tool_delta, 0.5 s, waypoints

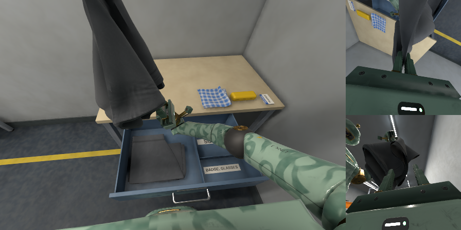R -58 329 326, -39 -92 -7, -7 -5 100, 51. L -123 34 267, 14 91 40, -95 23 -19, 8. Base. Head -6 52. Camera 1389, 0 79 62, 100 0 0

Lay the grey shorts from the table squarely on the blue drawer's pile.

R498506511500503499500 L499500500500500500498 B500500500
